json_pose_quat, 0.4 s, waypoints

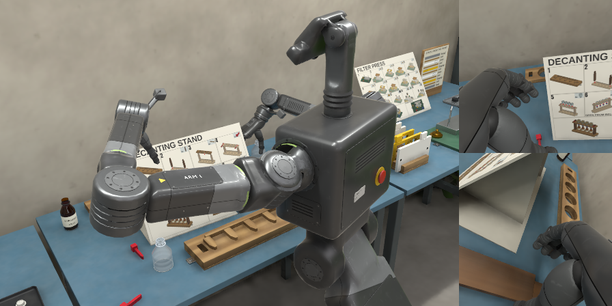R 522 -312 103, -4 5 -100, 41 91 3, 76, tips 15 2 124, 21 92 126, 4 92 125, -12 93 122, -28 94 107. L 439 230 347, 0 -42 -91, -100 0 0, 73, tips 15 -3 125, 21 -90 126, 3 -91 125, -13 -91 122, -28 -92 108. Base. Camera -491 896 910, 61 -65 -45, -75 -66 -4
{"right": {"position": [0.522, -0.312, 0.103], "rotation": [0.022, -0.207, -0.978, -0.020], "gripper": 0.076, "thumb": [0.015, 0.002, 0.124], "index": [0.021, 0.092, 0.126], "middle": [0.004, 0.092, 0.125], "ring": [-0.012, 0.093, 0.122], "little": [-0.028, 0.094, 0.107]}, "left": {"position": [0.439, 0.230, 0.347], "rotation": [0.151, 0.692, -0.689, 0.153], "gripper": 0.073, "thumb": [0.015, -0.003, 0.125], "index": [0.021, -0.090, 0.126], "middle": [0.003, -0.091, 0.125], "ring": [-0.013, -0.091, 0.122], "little": [-0.028, -0.092, 0.108]}, "base": [0.000, 0.000, 0.000]}

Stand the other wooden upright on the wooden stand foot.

{"right": {"position": [0.534, -0.309, 0.061], "rotation": [0.003, -0.131, -0.991, 0.002], "thumb": [0.015, 0.001, 0.124], "index": [0.021, 0.092, 0.125], "ring": [-0.013, 0.093, 0.122]}, "left": {"position": [0.439, 0.231, 0.347], "gripper": 0.072, "index": [0.021, -0.091, 0.125], "middle": [0.004, -0.091, 0.125]}}
